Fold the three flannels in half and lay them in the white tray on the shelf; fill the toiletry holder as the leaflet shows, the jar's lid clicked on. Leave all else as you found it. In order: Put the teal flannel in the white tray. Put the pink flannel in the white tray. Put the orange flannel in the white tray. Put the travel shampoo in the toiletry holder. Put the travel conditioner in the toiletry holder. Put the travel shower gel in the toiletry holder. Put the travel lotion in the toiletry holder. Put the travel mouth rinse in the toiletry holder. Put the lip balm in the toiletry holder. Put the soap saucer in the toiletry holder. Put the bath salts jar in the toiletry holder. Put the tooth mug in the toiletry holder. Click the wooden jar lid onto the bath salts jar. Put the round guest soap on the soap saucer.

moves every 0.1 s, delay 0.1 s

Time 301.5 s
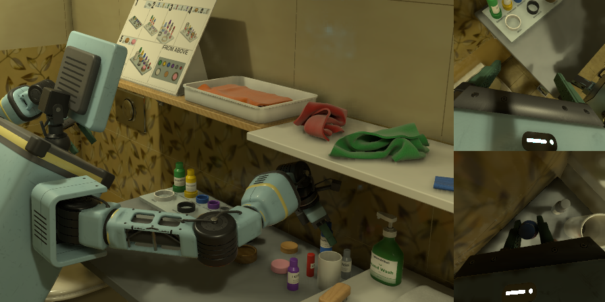C518 R571692636550587507514500401031e496661574 L390660737559579483472500404110e296659768

R475493526500493500500e501496503
R473496531500492500500e501496505
R471498534500491500500
R469500536500490501500
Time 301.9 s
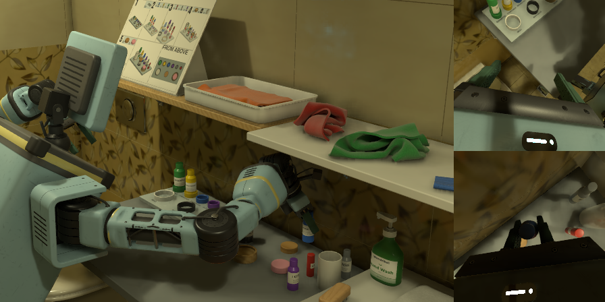C518 R559689648549586512525499403031e496659575 L390660737559579483472500404110e297659768

R468500537500489501500
R468500538500490500500
R468500538500490500500e503498518
R468500538500489500500
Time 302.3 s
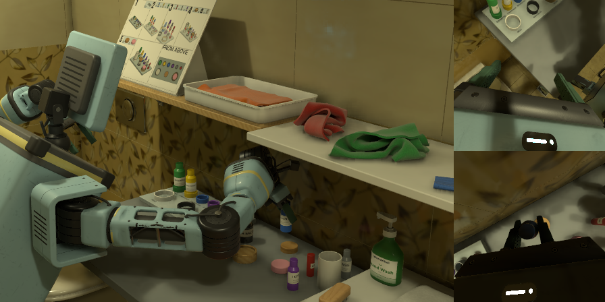C518 R545689665546587520540499408031e497660582 L390660737559579483472500404110e296659768

R468499538500489500500
R468500537500490500500
R468500537500489501500
R467500537500488501500e500498524
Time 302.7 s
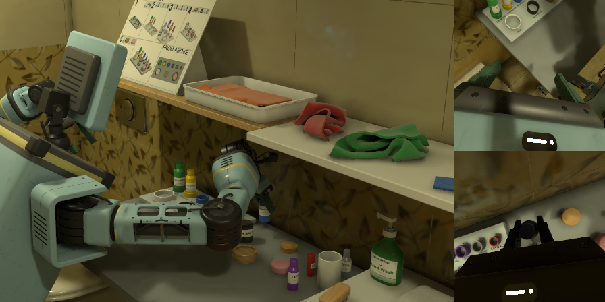C518 R531689682542587527555499416031e499660592 L390660737559579483472500404110e296659768

R467500537500488500500e499497525 Le499499500
R467500537501488500500e499500526
R467501536501487500500e498500527
R466500536500487500500e496499529
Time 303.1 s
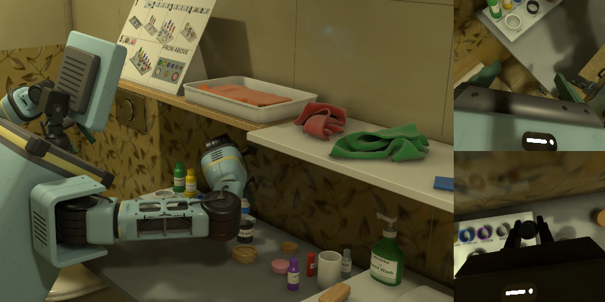C518 R517689699536587534569500428031e498660603 L390661737559579483472500404110e297660768

R466499537500487500500e495499529
R466501536500488500500e494500530
R467501535500488500500e492500530 Le497497499
R470500534500490500500e491500528
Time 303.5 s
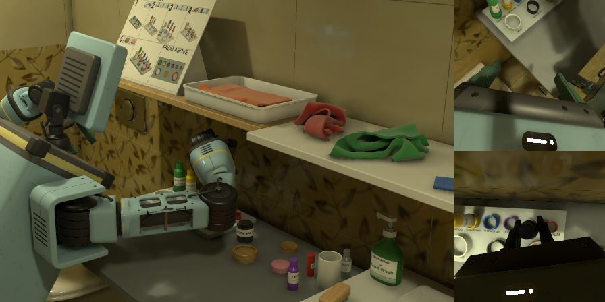C518 R502689715529587540582499443031e496659616 L390661737559579483472500404110e297660769

R472501531501492500500e490500529
R476502528500494500500e490500526
R480501526500495500500e489499525
R483502523e490500520
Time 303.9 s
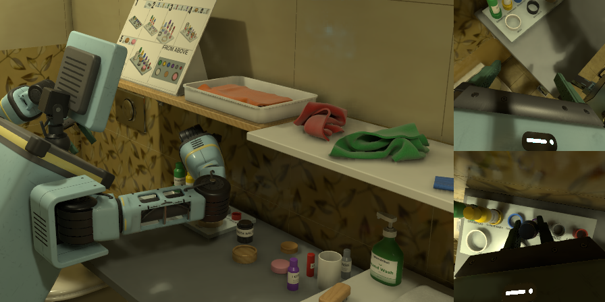C518 R490690728524587543588499452031e492659629 L390661737559579483472500404110e297659768

R485502520501498500500e491500517
R489504514
R493505509500499500500
R497505504500499500500
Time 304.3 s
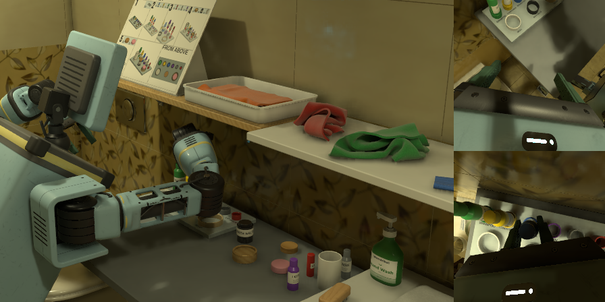C518 R485691736523587545589500455031e488659637 L390660737559579483472500404110e296659768

R499504501
hold
hold
hold
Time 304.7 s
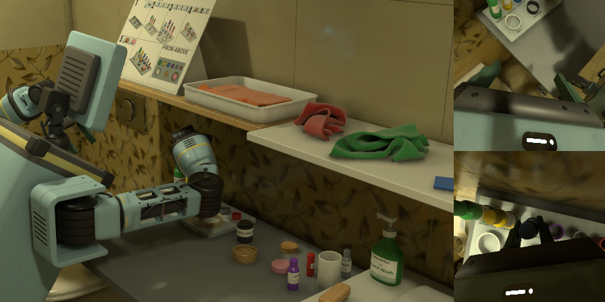C518 R484693737522587545590500456031e487660638 L390660737559579483472500404110e296659768

R501500501
R502500501
R501501501
R501502502
R501504502
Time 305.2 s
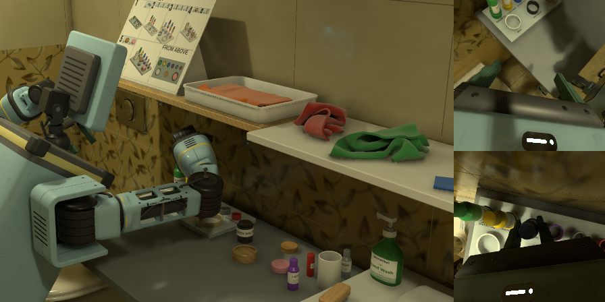C518 R485693737522587545590500456031e487660639 L390660737559579483472500404110e296659768

R501505501
R500505500
R500506499
R500506499
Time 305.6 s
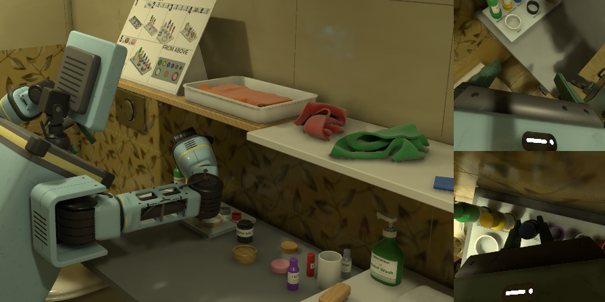C518 R485695738522587545590500456031e487661639 L390660737559579483472500404110e296659768

R500506500
R500505500
R500504500
hold
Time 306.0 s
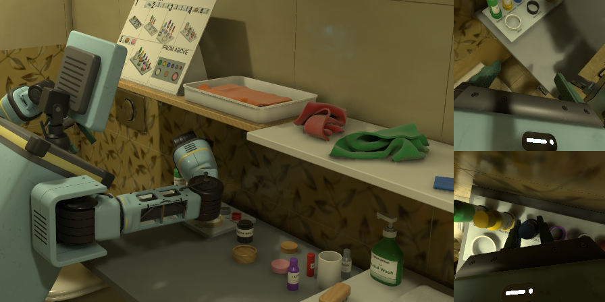C518 R485697738522587545590500456031e487663639 L390660737559579483472500404110e296659768

hold
R500502500500500500510
hold
R500500501
hold
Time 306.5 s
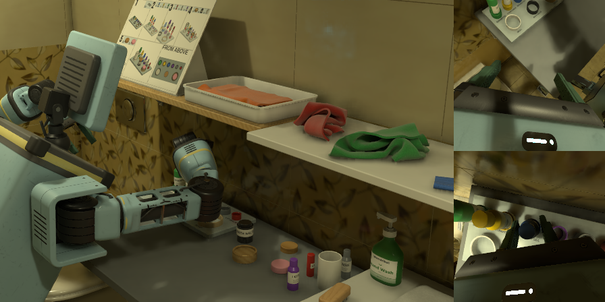C518 R485698738522586545590500456041e487663638 L390661737559579483472500404110e296659768

R500499500
hold
hold
hold
R499497497
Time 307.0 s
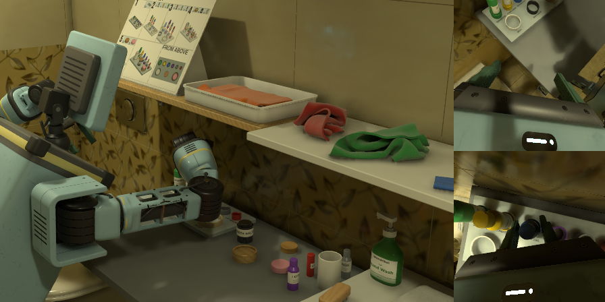C518 R485698738523586545590500456041e487663638 L390660737559579483472500404110e296659768

R497493493
R493488487
R491484481
R493483476499501500500e509489483
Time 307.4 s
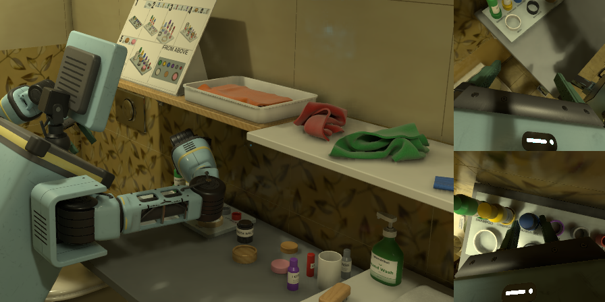C518 R483694734523586545590500456041e489662636 L390660737559579483472500404110e296659768

R497484471499502500503
R503487464500503500500
R509491459500504501500
R514495455500505501500
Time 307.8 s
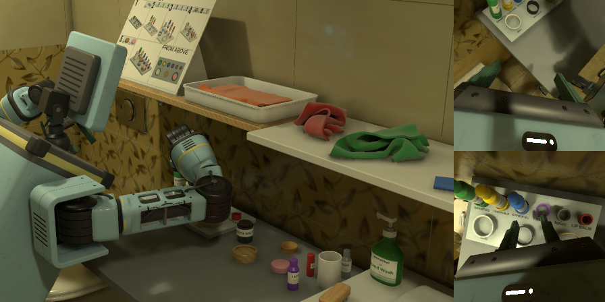C518 R482687719525586544588499452044e493659626 L390660737559579483472500404110e297660768

R516497453499506500500e511500458
R517498453499505500500e508498457
R519498453500504501503e506499453
R521499454500503501500
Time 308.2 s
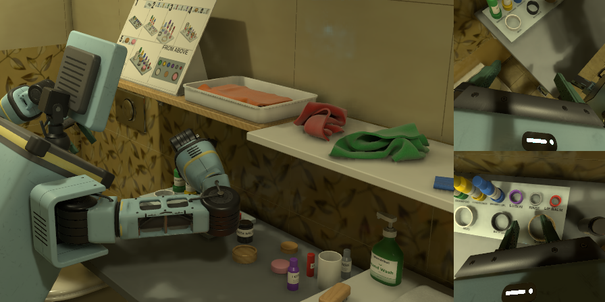C518 R489685699528586542584500446044e498659608 L390660737559579483472500404110e296659768

R521500455499503500500
R521500455
R521500454500502500500
R521500454500502500500e490500450
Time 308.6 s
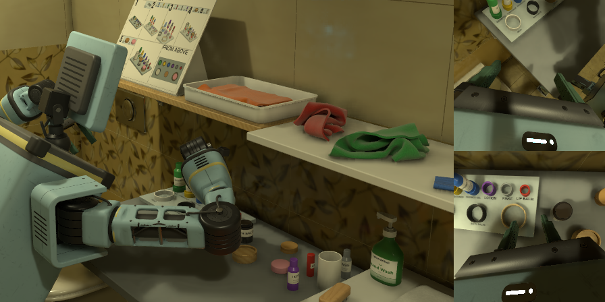C518 R499685678529586541582500443047e498660586 L390660737559579483472500404110e297660768

R521500455499502500500e487496451
R521500455499502500500
R521500455500502500500
R521501455500502500500
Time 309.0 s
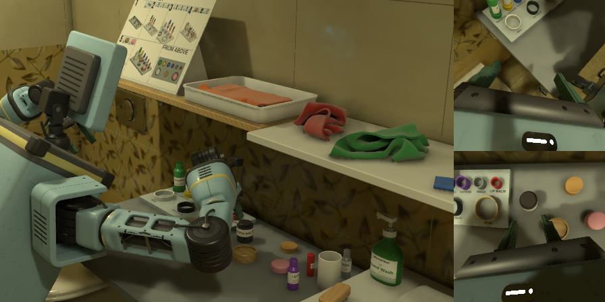C518 R508685658530586540580500440047e492659564 L390660737559579483472500404110e296659768

R522501455500502500500
R522500455500502500500
R521500455499502500500
R521501456499502500500
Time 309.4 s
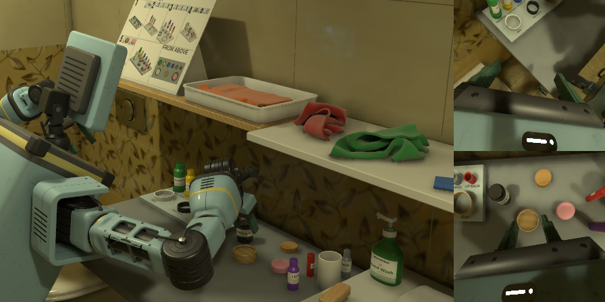C518 R517685637531586539578500438047e482659546 L390660737559579483472500404110e296659768

R522502458500502500500
R522502460
R521503462500502500500
R521504463
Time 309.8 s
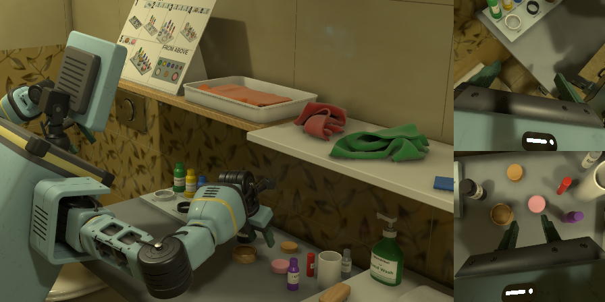C518 R527686619532586539577500436047e471657534 L390660737559579483472500404110e296659768

R522505464
R521505466500501500500
R518504469500502500500e492502493
R513502477
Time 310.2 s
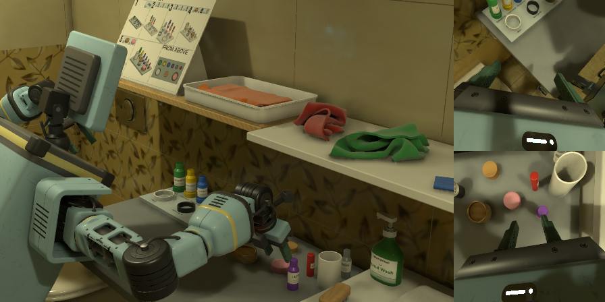C518 R536688603533586538576500435047e464655529 L390660737559579483472500404110e296659768

R509501485
R505502493
hold
hold
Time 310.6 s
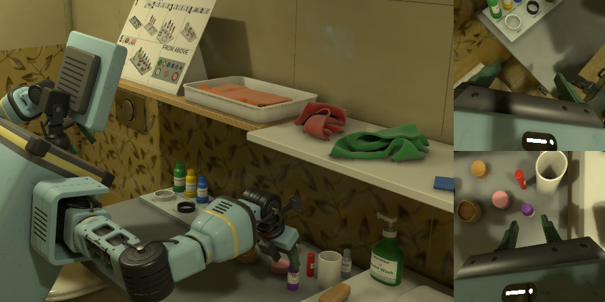C518 R539689598533586538575500434047e463656528 L390660737559579483472500404110e297659768

hold
R501503503
R504507505499500500497
R507512508
R509515511
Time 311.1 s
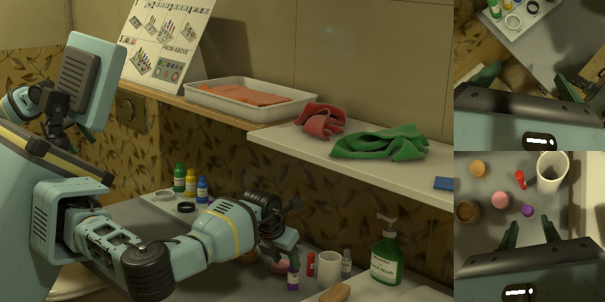C518 R540690599533587537575500434044e464656529 L390660737559579483472500404110e297659768

R508516511
R507516509
R506514507
R505513505
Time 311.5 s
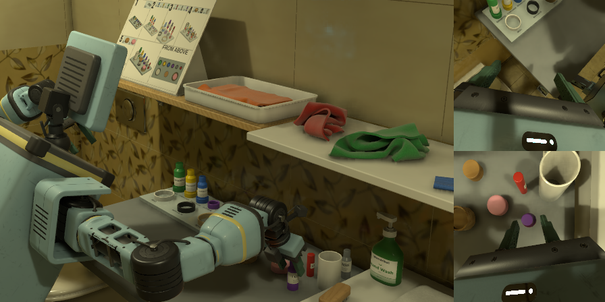C518 R543697603533587537575500434044e468657532 L390660737559579483472500404110e297659768

R504509504
R502505503
R501503502
hold
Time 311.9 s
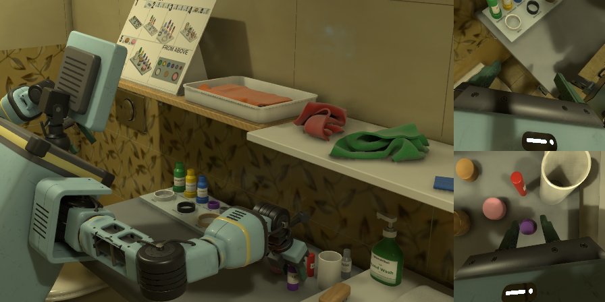C518 R545701605533587537575499434044e470658533 L390660737559579483472500404110e297659768

hold
hold
R500500499501500500494
hold
R500500500500500500494
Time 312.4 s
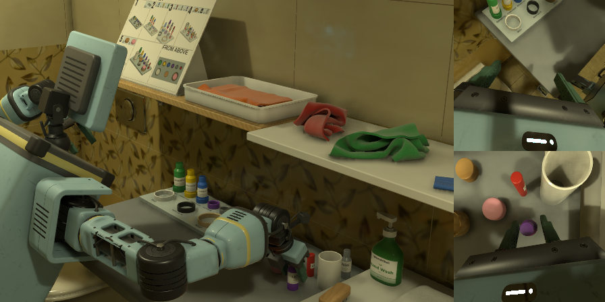C518 R545702605533586538575500434039e470658533 L390660737559579483472500404110e297659768

hold
R500500500500500500494
hold
R500500500500500500494
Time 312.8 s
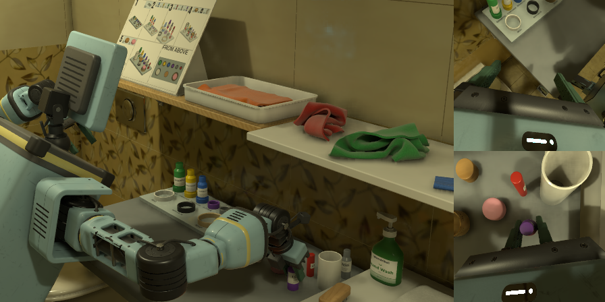C518 R545702605533586538575500434028e470658533 L390660737559579483472500404110e297659768

hold
R500500500500500500494
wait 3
R499497500
R499493501
R499488502
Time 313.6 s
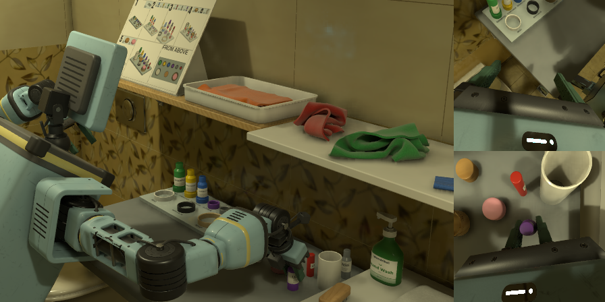C518 R545701605533586538575500434028e469658533 L390660737559579483472500404110e297659768

R499485503
R497484506
R493485511
R489488517
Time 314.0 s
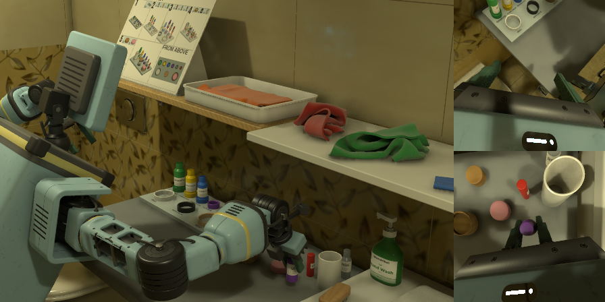C518 R544695607533586538575500434028e470658534 L390660737559579483472500404110e297659768

R486490522
R483492526
R480493529
R478495532
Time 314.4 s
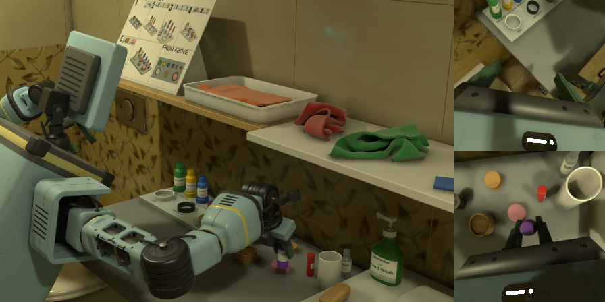C518 R538691616533586538575500434028e473658536 L390660737559579483472500404110e297659768

R476497534500499500500
R474498538
R472499539500499500500e517502519
R472500540e518499522
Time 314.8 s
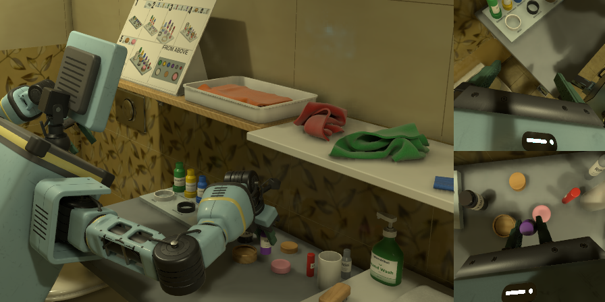C518 R528689631533586538576500434028e479659542 L390660737559579483472500404110e297659768

R472499540500499500500e519501527
R471499540e520503531
R472500539501499501500e519504534
R473500539501498500500e518503537
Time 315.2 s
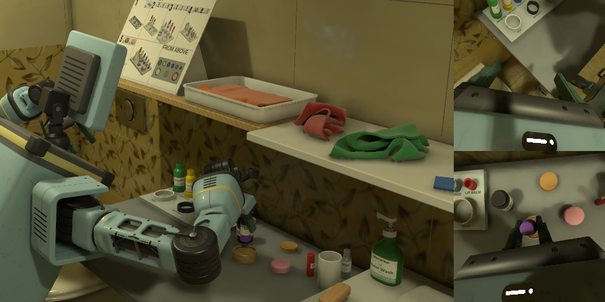C518 R515689649533586538576499435028e487660554 L390660737559579483472500404110e296659768

R475499540500498500500e517500540 Le497498499
R478499542500498500500e516500543
R482500542500498500500e513500545 Le497498499
R486501543500498500500e510500546
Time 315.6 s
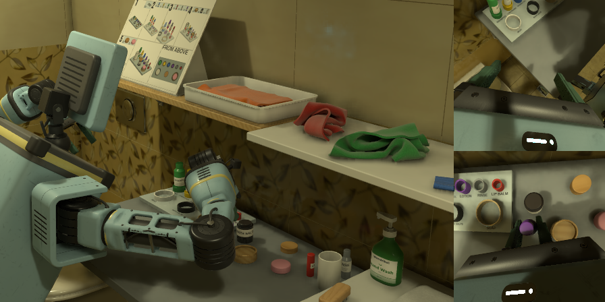C518 R505688667532586539578500437028e495660572 L390660737559579483472500404110e297660768

R488500544501497500500
R489501544500497500500
R490501544500497500500
R490500544501497500500
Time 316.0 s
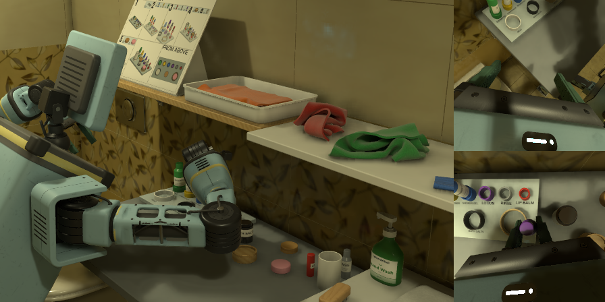C518 R499689687530587540580500440028e498661592 L390660737559579483472500404110e296659768

R491500542501497500500e497497540
R492501539e496496536
R495501536500499499500
R497501534500499499500
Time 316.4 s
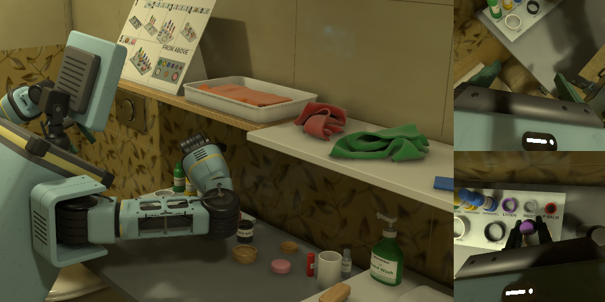C518 R495689706528587541582500443028e498660610 L390661737559579483472500404110e297659768

R499501531501499500500
R499502527501499500500
R499503524
R500504518500499500500
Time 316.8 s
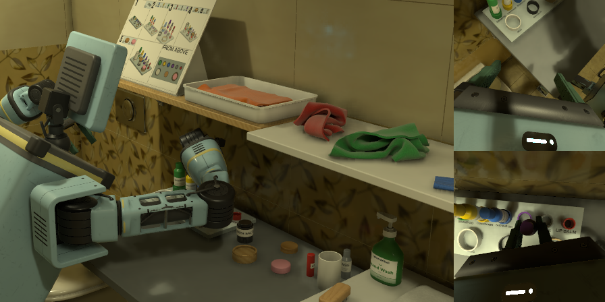C518 R494690719528586542583500444028e494660623 L390660737559579483472500404110e297660768

R500506511
R500505505
R500503501
hold
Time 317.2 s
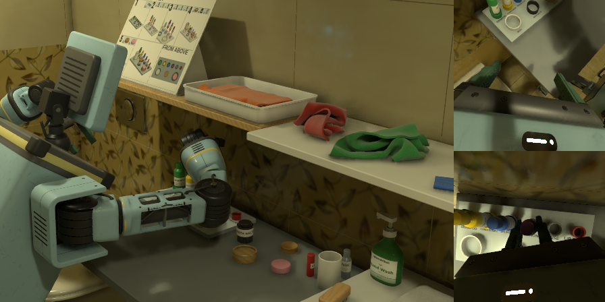C518 R494692725528586542584500445028e493661628 L390660737559579483472500404110e297660768

R500501500
hold
hold
R500501500
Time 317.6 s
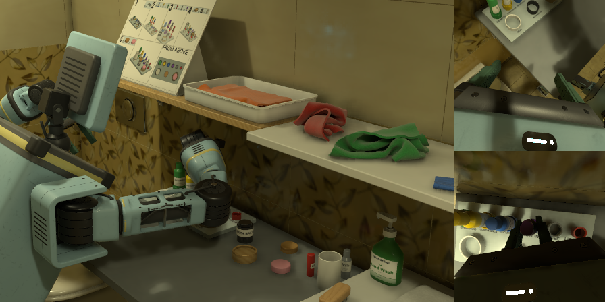C518 R494693725528586542584500445028e493661628 L390660737559579483472500404110e297660768

R500502500
R499504500
R499505500
R500506500
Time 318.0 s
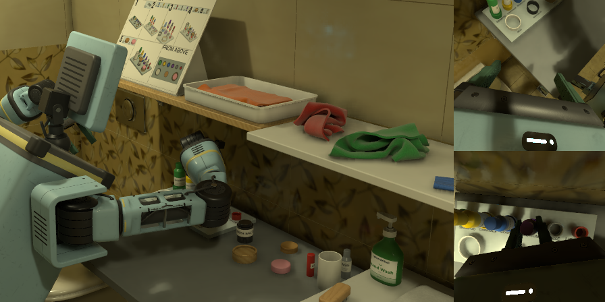C518 R494694725528586542584500445028e493662628 L390660737559579483472500404110e297660768

R500506500
R500507500
R500506500
R500505500
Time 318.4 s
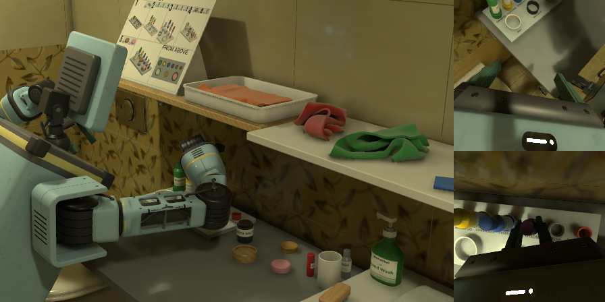C518 R494697725528586542584500445028e493664628 L390660737559579483472500404110e297660768

R500504500
hold
R500503500
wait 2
R500502500500500500510
hold
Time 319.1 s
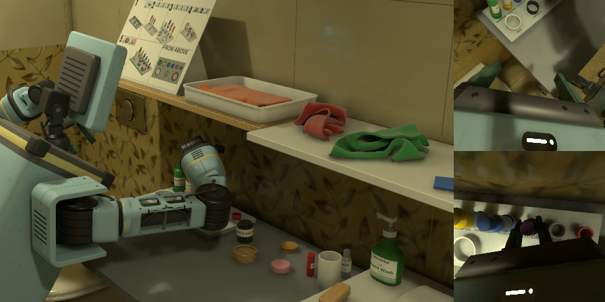C518 R494698725528586542584500445028e493664627 L390660737559579483472500404110e297660768

R501501501
Re500496500
hold
hold
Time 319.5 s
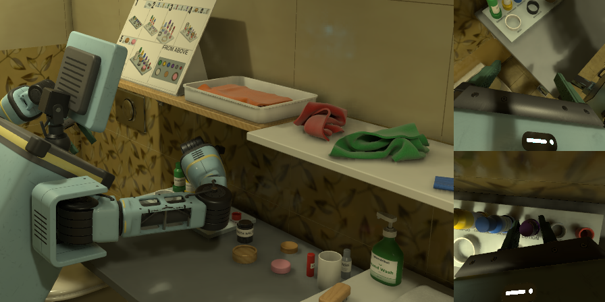C518 R494698725528586542584500445038e493664628 L390660737559579483472500404110e297660768

hold
hold
R497496497
R495492493
R492487487
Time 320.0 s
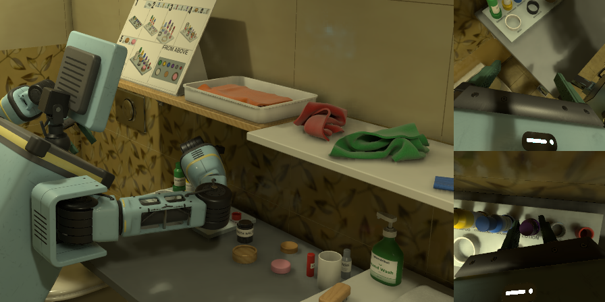C518 R494698725528586542584500445038e493663627 L390661737559579483472500404110e296659768

R490484482
R493484478499501500500
R499485474499502501503
R510489469498503501500
